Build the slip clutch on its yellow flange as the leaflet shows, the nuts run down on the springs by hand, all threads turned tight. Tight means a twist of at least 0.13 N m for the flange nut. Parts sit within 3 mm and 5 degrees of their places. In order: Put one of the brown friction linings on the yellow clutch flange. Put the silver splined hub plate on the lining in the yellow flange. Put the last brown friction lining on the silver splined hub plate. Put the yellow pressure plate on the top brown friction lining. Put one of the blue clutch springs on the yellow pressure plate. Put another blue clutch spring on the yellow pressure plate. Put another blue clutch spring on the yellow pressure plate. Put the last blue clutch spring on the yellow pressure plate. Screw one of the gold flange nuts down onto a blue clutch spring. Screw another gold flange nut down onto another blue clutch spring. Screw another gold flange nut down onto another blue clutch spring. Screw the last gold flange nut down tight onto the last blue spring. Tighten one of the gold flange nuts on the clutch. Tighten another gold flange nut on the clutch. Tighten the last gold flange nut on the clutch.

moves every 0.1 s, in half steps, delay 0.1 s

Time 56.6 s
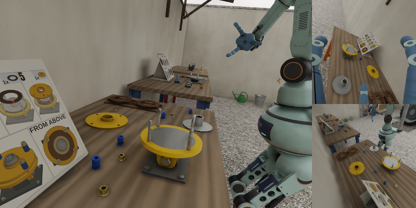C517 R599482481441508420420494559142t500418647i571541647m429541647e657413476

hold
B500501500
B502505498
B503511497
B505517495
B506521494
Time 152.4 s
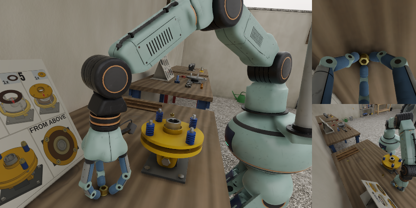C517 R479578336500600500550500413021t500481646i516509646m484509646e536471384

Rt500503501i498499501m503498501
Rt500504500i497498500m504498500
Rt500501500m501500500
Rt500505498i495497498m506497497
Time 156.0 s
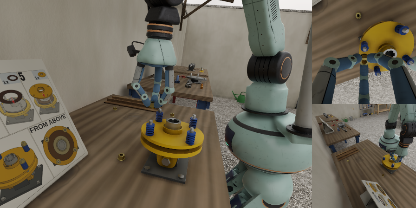C517 R501533361500600501593500536012t500487645i512508645m488507646e562428408

R501534504
R500534502
R500528502
R500522502
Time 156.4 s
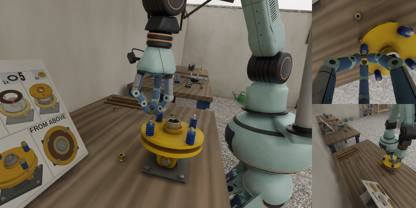C517 R501540362499600501593500536012t500487645i512508645m488507646e560430407

R500518500
R500516500
R500514500
R500510500
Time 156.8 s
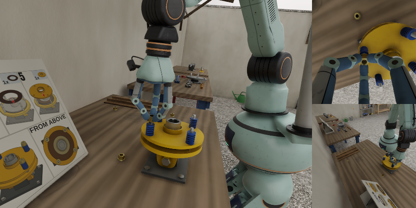C517 R501543362499600501593500536012t500487645i512508645m488507646e559431406

hold
hold
R500504500500546500500
R500504500498592502500
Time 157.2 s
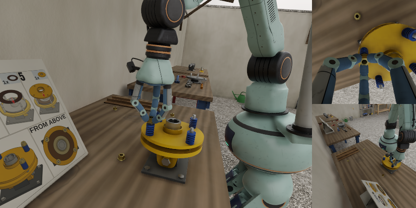C517 R501543362499600501599501513012t500487645i513508645m489507646e559431406

R500504500498606502500
R500504500500610500500
R500504498500610500500
R500504498500610500500
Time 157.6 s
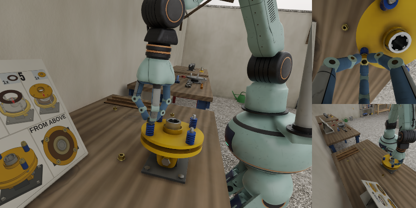C517 R501543362499600501583501445012t500486645i513507645m489507645e559431406

R502504500500610500500
R500504500500610502500
R500504500500610502500
R502504498498610500500
